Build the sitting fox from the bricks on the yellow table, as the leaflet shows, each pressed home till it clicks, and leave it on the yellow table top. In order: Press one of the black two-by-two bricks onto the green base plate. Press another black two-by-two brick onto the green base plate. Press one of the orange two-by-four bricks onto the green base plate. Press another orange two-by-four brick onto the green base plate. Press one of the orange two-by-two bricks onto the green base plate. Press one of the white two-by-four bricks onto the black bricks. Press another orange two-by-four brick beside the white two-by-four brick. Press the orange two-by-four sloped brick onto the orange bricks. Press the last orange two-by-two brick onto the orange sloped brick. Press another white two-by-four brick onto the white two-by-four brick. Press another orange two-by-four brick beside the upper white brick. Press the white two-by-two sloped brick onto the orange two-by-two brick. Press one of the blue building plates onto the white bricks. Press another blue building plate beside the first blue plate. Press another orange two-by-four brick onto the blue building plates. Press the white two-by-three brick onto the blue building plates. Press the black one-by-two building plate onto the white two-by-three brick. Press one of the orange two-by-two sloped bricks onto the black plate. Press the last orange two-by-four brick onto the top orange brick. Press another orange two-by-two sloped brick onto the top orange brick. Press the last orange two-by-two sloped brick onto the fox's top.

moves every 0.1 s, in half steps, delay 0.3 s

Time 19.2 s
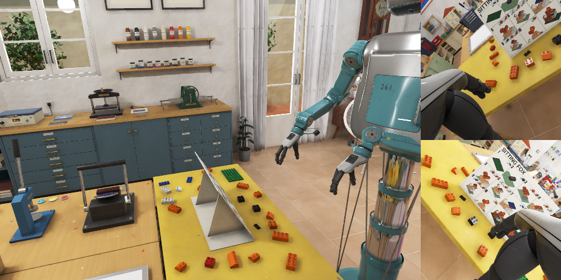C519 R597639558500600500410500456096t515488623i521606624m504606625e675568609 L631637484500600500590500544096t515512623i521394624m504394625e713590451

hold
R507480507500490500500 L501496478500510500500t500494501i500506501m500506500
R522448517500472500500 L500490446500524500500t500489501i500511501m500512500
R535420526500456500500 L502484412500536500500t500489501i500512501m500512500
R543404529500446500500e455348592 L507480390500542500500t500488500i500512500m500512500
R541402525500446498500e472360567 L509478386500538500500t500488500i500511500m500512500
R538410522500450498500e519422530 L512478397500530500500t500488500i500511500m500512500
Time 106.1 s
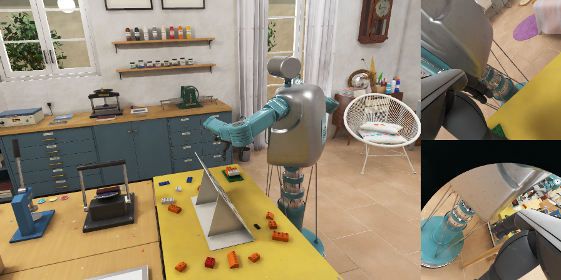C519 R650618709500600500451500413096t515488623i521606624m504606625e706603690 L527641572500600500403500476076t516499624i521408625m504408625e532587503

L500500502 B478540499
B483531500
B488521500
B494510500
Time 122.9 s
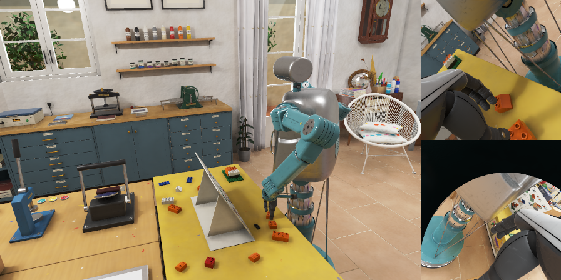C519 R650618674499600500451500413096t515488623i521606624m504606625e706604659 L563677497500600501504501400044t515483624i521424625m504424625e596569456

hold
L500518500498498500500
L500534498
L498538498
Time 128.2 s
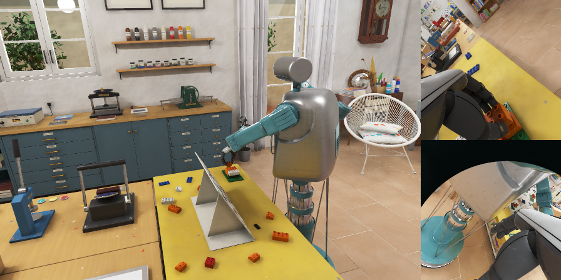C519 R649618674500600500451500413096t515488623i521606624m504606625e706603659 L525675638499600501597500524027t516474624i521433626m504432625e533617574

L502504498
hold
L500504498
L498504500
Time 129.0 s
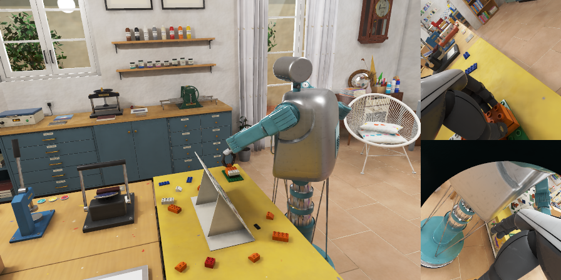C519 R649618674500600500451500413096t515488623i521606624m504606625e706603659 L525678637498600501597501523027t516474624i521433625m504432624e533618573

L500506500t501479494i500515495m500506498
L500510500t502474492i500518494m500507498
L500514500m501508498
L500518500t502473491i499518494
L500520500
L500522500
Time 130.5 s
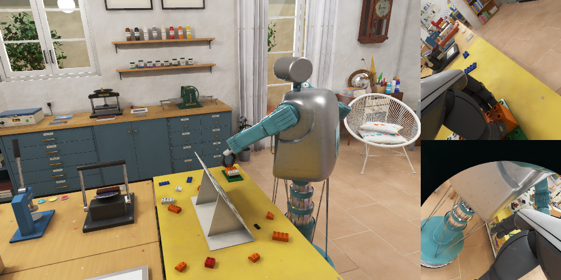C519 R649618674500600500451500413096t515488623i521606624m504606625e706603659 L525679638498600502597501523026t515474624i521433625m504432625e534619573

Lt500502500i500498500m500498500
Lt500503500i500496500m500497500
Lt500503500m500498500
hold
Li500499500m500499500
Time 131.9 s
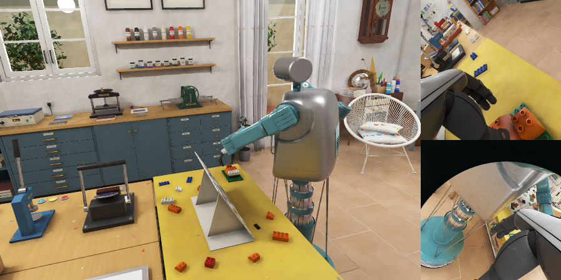C519 R649618674499600500451500413096t515488623i521606624m504606625e706603659 L518672620499600502597501523044t515483624i521424625m504424625e521617557

L465526412
L475524437
L486514467
L494506489
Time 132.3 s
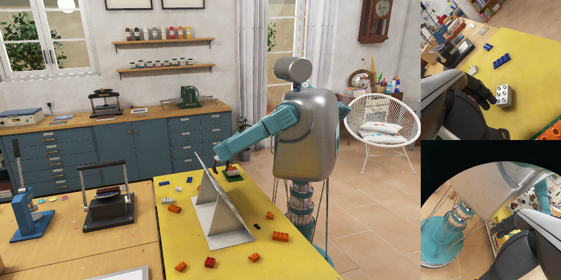C519 R649618674499600500451500413096t515488623i521606624m504606625e706603659 L510675600500600501597500523044t515483624i521424625m504424625e515616535

hold
hold
hold
B501498501
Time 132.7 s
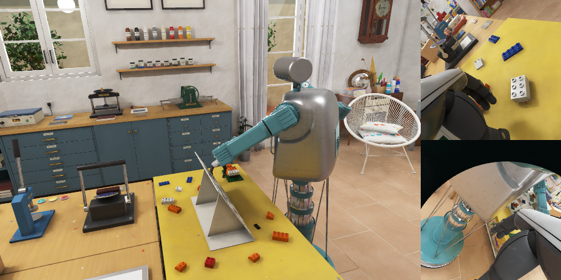C519 R649618674500600500451500413096t515488623i521606624m504606625e706603659 L507677594500600500597500523044t515483624i521424625m504424625e515616530

B503492506
B507484512
B510476518
B514469524
B517463529
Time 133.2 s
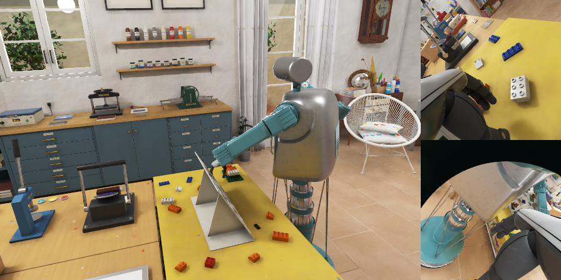C519 R649618677500600500452500412096t515488623i521606624m504606625e705603664 L507677595500600500597500524044t515483624i521424625m504424625e516616532

B520456534
B523451538
B525446542
B527443545
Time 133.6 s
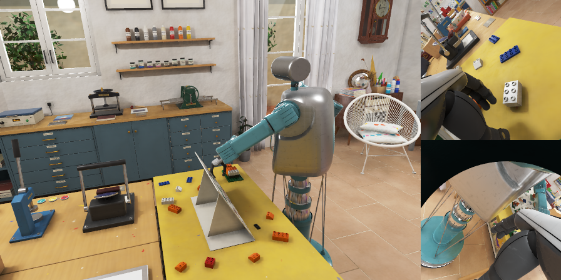C519 R642618694500600500459500409096t515488623i521606624m504606625e698603689 L507677602500600500595500532044t515483624i521424625m504424625e522616541

B528440548
B529438549
B529437549
B530437549
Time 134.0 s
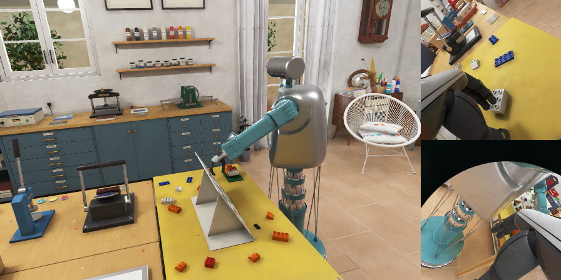C519 R628618723500600500471500404096t515488623i521606624m504606625e684603725 L506677613500600500590500544044t515483624i521424625m504424625e529616555

B529439548
B528441546
B526445544
B524449541
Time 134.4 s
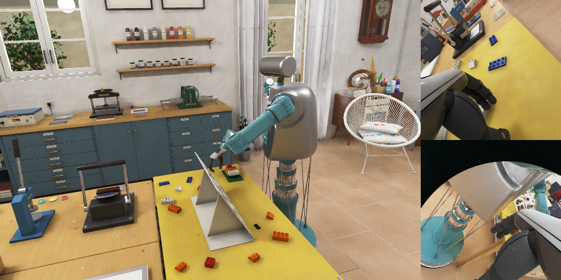C519 R607618752500600500486500401096t515488623i521606624m504606625e662603763 L503677626500600500582500557044t515483624i521424625m504424625e535616571

B521453537
B518459532
B515465527
B512473521
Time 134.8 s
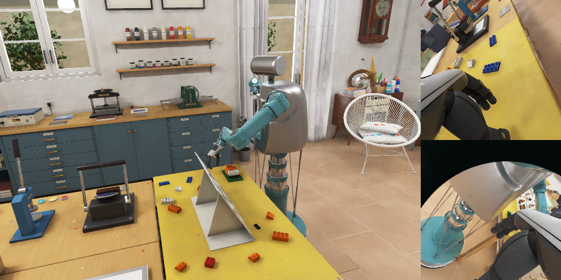C519 R585618775500600500499500400096t515488623i521606624m504606625e639603792 L499677636500600500574500567044t515483624i521424625m504424625e537616586

B509480515
B506488509
B503494505
B505492507
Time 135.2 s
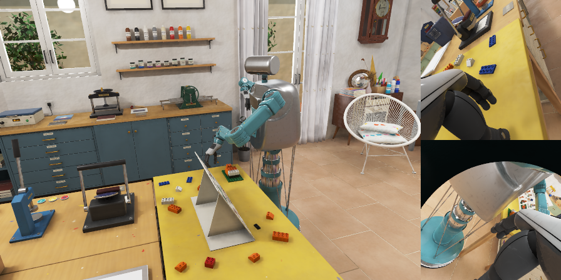C519 R571618787500600500506500400096t515488623i521606624m504606625e626603807 L496677642500600500569500573044t515483624i521424625m504424625e538616594

B513482516
B523469527
B530460535
B533455540
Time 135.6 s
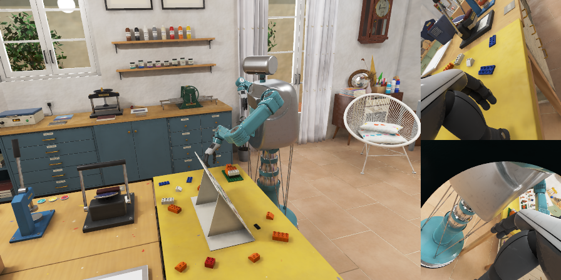C519 R567617790499600500509500400096t515488623i521606624m504606625e619603812 L495677643500600500567500574044t515483624i521424625m504424625e537616596

B534455540
B531458537
B525466531
B518476522
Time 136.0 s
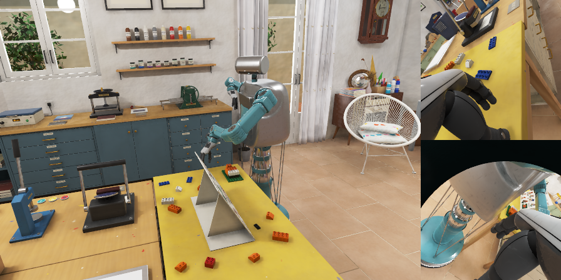C519 R541618802500600500520500402096t515488623i521606624m504606625e590603830 L486677648500600500558500581044t515483624i521424625m504424625e533616607

B509488510
L503500498 B506495506
B513492512
B525482523
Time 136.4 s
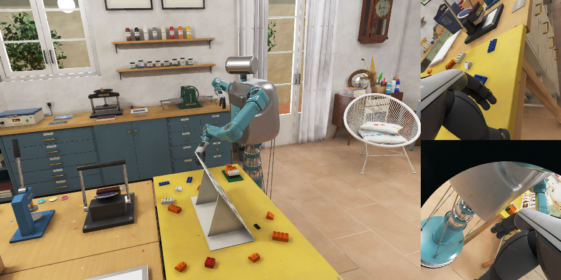C519 R520618810500600500528500404096t515488623i521606624m504606625e571603840 L478677652500600500551500586044t515483624i521424625m504424625e530616613

B537473532
B544468539
B547467541
B545469539
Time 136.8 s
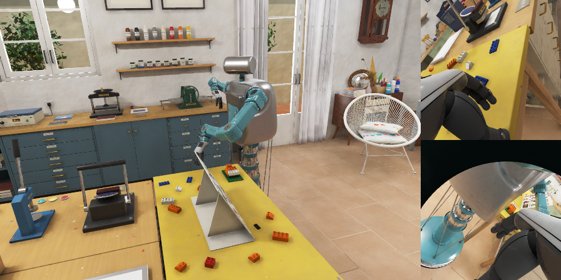C519 R508618809499600500532500405096t515488623i521606624m504606625e552603843 L474677650500600500547500588044t515483624i521424625m504424625e525616614

B539473534
B529480526
B516488515
B506495506
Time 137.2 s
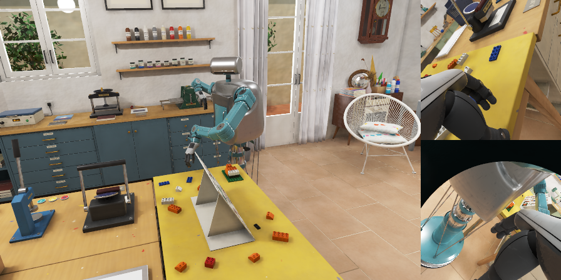C519 R474618808500600500544500410096t515488623i521606624m504606625e515603847 L459678646500600500536500593044t515483624i521424625m504424625e515616616

B505497505
B512493510
B521488517
B529483524
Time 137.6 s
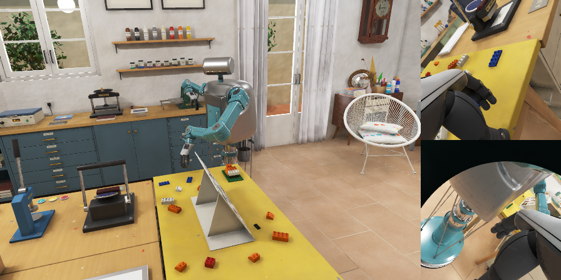C519 R463618807500600500547500412096t515488623i521606624m504606625e505603847 L455677644500600500532500595044t515483624i521424625m504424625e513616617

B536478529
B542475534
B547472538
B552470542
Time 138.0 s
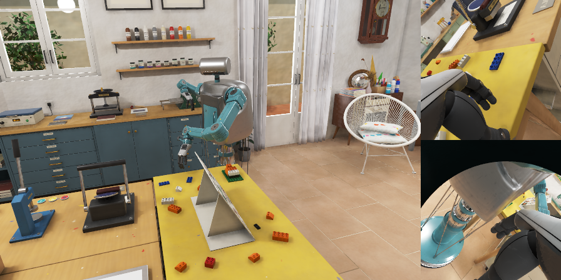C519 R447618803500600500552500415096t515488623i521606624m504606625e484603845 L449677640500600500527500596044t515483624i521424625m504424625e507616616

B555468545
B558467548
B559466549
B560466549
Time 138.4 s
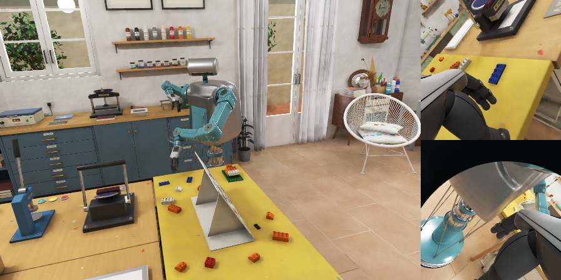C519 R415618793500600500562500422096t515488623i521606624m504606625e444603838 L436677631500600500515500599044t515483624i521424625m504424625e496616614

B559467548
B557467547
B554469545
B551471541
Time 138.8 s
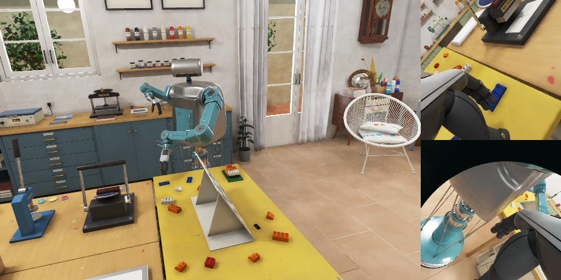C519 R376618775500600500573500432096t515488623i521606624m504606625e399603824 L421677617500600500500500600044t515483624i521424625m504424625e484616610

B546473537
B541476533
B534480529
B527484523
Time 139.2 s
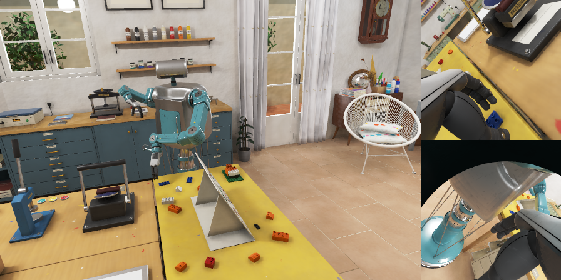C519 R345618753500600500582500442096t515488623i521606624m504606625e362603806 L410678604500600500487500599044t515483624i521424625m504424625e474616605

B520488517
B513492510
hold
hold
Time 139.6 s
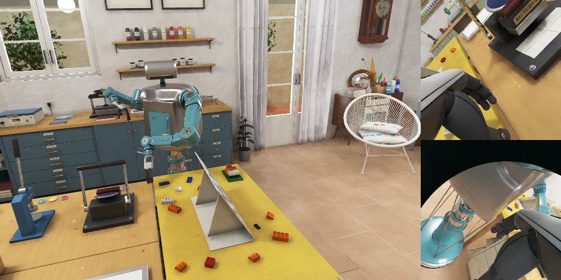C519 R326618737500600500586500449096t515488623i521606624m504606625e342603794 L404678594500600500478500598044t515483624i521424625m504424625e468616601

hold
hold
hold
hold
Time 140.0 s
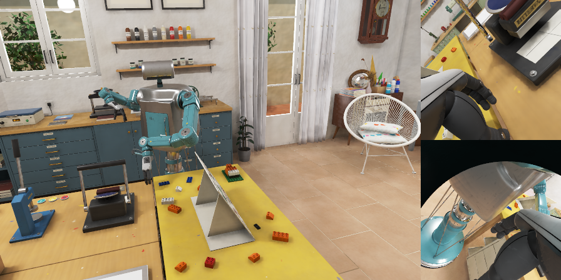C519 R325618736500600500587500450096t515488623i521606624m504606625e340603793 L404677593500600500478500597044t515483624i521424625m504424625e468616601

hold
L521500473500502500500
L544500445500506500500
L565500420500510500500
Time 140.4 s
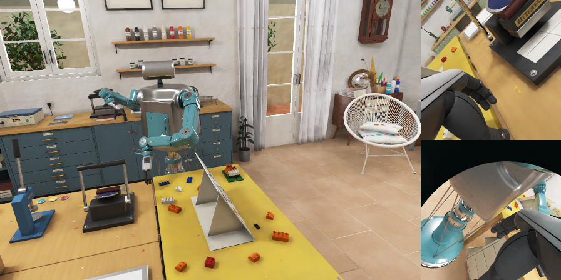C519 R325618736500600499587500450096t515488623i521606624m504606625e340603793 L404677593500600500478500597044t515483624i521424625m504424625e468616601

L575500409500510500500e583458490
L578500404500510500500e582454494
L578498404500512500500e575458501
L578498404500512500500e568464508
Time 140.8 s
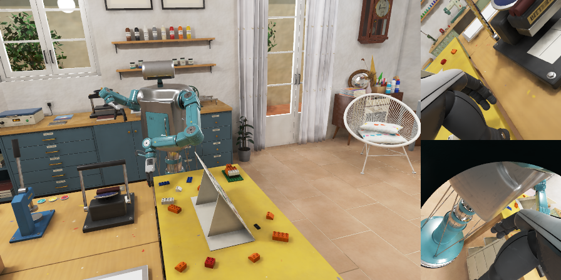C519 R325618736500600499587500450096t515488623i521606624m504606625e340603793 L414678581500600500482500598044t515483624i521424625m504424625e482610599

L575498407500510502500e557470510
L562500423500508502500e541476507
L546500445498506500500
L526500470
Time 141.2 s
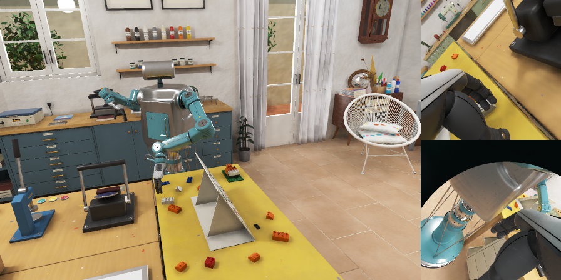C519 R325618736500600499587500450096t515488623i521606624m504606625e340603793 L432677559500600500491500600044t515483624i521424625m504424625e496602600

hold
hold
L500500500
hold
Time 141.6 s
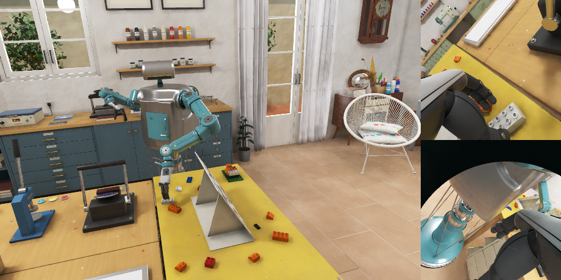C519 R325618736500600499587500450096t515488623i521606624m504606625e340603793 L438677551500600500494500600044t515483624i521424625m504424625e499600601

L500508500
L500524500502500500500
L500534500
L502534500
L500524500t501495500i500505500m500504500
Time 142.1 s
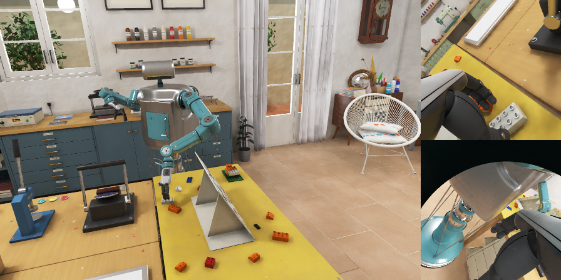C519 R325618736500600500587500450096t515488623i521606624m504606625e340603793 L438680551500600500494500600044t515483624i521424625m504424625e499601601

L500512500
Lt500495500i500505500
Lt500496500i500505500m500504500
Lt500497500i500505500
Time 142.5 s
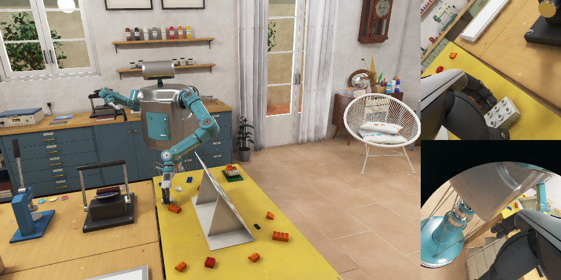C519 R325618736500600500587500450096t515488623i521606624m504606625e340603793 L438685551500600500494500600038t515480624i521427625m504427625e497603601

Lt500497500i500505500m500504500
Lt500497500i500503500m500504500
Lt500501500i500500499m500504501
L504486503t500499500i500502500m500499501
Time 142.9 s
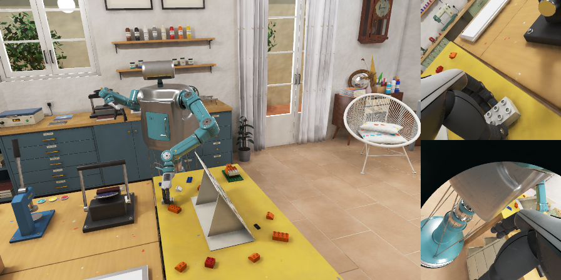C519 R325618736500600500587500450096t515488623i521606624m504606625e340603793 L439685551500600500494500600030t515476624i521432626m504431625e497603601

L513462508t500493499i500505499m500500499
L536454525500498500500t501487497i500509498m500502498
L569468547500496500500t501485496i499510497m500504498
L593484563500494500500
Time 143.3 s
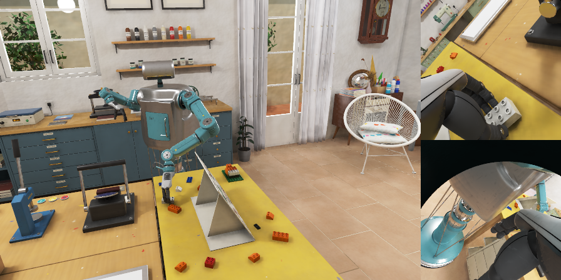C519 R325618736500600500587500450096t515488623i521606624m504606625e340603793 L440681552500600500494500600029t515477624i521433626m504432626e500602601

L602490568500494500500i499510497m500504499
L602490568500494500500
L601490570502494500500t502486497
L601490570502494500500
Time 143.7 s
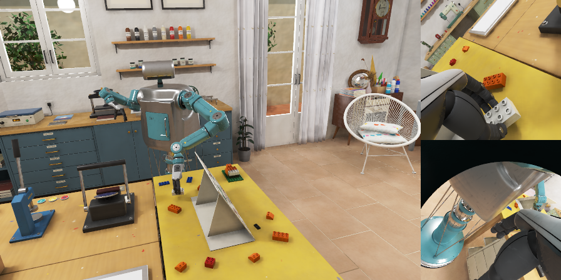C519 R325618736500600499587500450096t515488623i521606624m504606625e340603793 L457676563500600500491500600027t515475624i521434625m504432625e516595610

L603490571500494500500
L604490569500494500500
L602492568e543436568
L602492568502494500500
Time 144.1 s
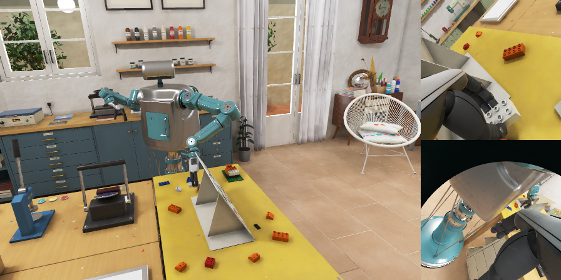C519 R325618736500600499587500450096t515488623i521606624m504606625e340603793 L478674578500600499486501599027t515475624i521434625m504432625e531583623

L601490570500494500500
L603490571500494498500
L602490568500494500500
L602490568502494500500
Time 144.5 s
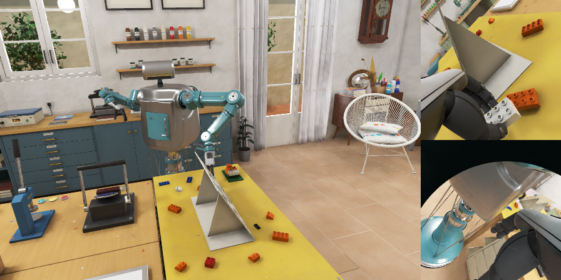C519 R325618736500600500587500450096t515488623i521606624m504606625e340603793 L500672593500600499482500598027t515475624i521434625m504432625e538569637

L602490568502494500500e508458583
L589496560e507476576
L565508544500496500500
L538512525
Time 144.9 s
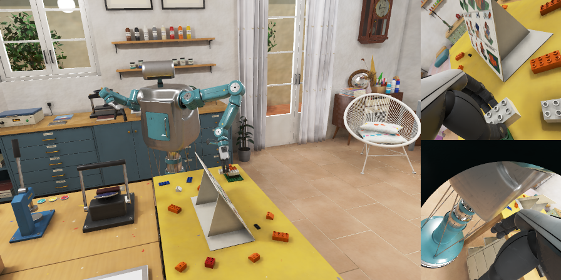C519 R325618736500600500587500450096t515488623i521606624m504606625e340603793 L521670607500600500478500598027t515475624i521434625m504432625e541558653

L516508511
hold
hold
hold
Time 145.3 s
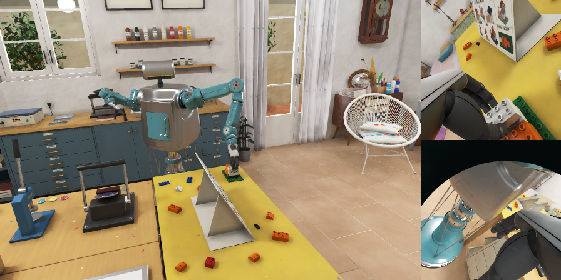C519 R325618736500600500587500450096t515488623i521606624m504606625e340603793 L530671614500600500477500597027t515475624i521434625m504432625e542557661

L498502498500496502500
L498504500498494502500
L500506500498496502500
L500506498
L502506498
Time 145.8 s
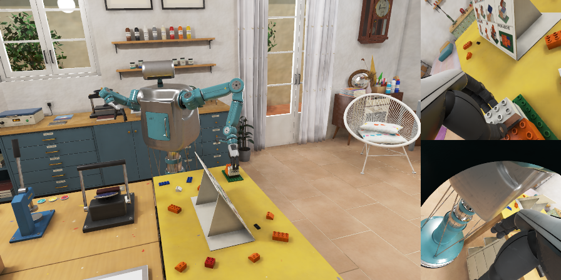C519 R325618736500600500587500450096t515488623i521606624m504606625e340603793 L530672614499600500475500597027t515475624i521434625m504432625e542558661

L500506500
hold
hold
hold
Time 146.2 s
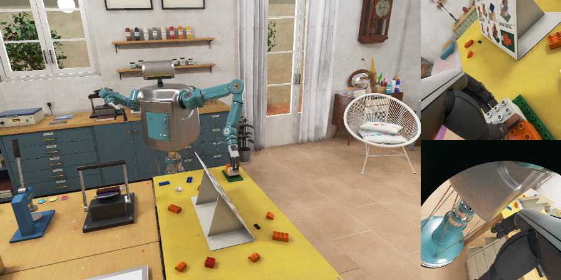C519 R325618736500600500587500450096t515488623i521606624m504606625e340603793 L530673614499600499474501597027t515475624i521434625m504433625e542559661

L500500500
L500496500
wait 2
L500502500
L500504500
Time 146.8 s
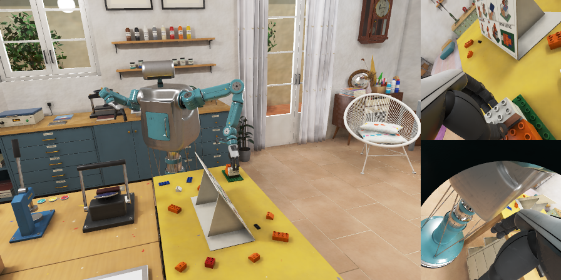C519 R325618736500600500587500450096t515488623i521606624m504606625e340603793 L531672614499600499474501597027t515475624i521434625m504432625e542559661

L500504500
L500504500
L500506500
Lt501486497i500511497m500502500
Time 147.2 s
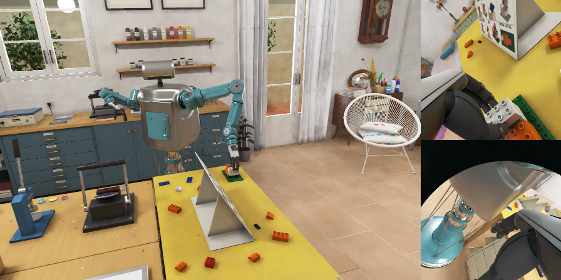C519 R325618736500600500587500450096t515488623i521606624m504606625e340603793 L530673614499600499474501597027t515475624i521434625m504432625e542559661

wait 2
L500500500
L500498500
L500498500
L500498502
L500500502
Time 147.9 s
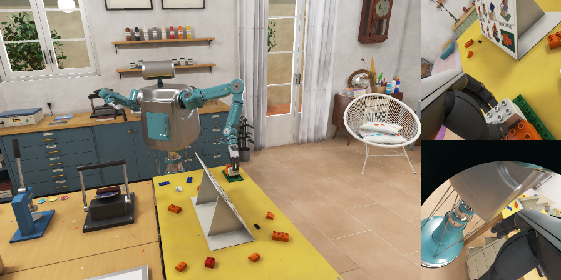C519 R325618736500600500587500450096t515488623i521606624m504606625e340603793 L531673614499600499474501597027t515475624i521434625m504432625e542559661

L500504500
L500506500
L500506500
hold
